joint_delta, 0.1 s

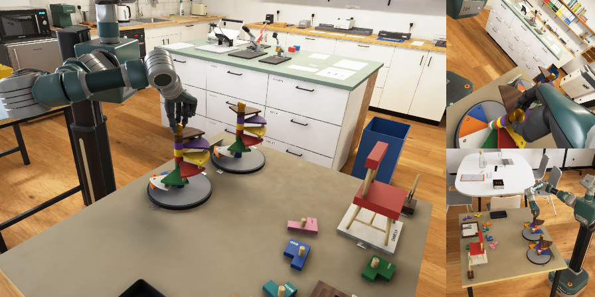R joints 136 82 -123 108 -50 80 123, 407 -286 235, 0 0 -100, 14 99 0, 21, tips 14 28 124, 25 63 125, 6 65 125, -10 43 56, -22 42 50. Torso joints 683. Base. Camera 702 -1096 623, -16 86 -48, 98 21 4

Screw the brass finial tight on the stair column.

R513546515550425455650485t506526490i497485495m499487495r500500500l500500500 B500500500
